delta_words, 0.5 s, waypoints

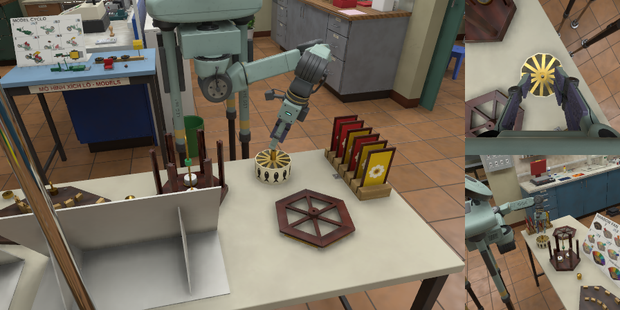R 117 511 872, -32 94 13, 37 0 93, 42. Base. Camera 644, -2 54 84, 100 3 0

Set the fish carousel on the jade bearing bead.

R left 1 down 44 tipaway 0 B500500500
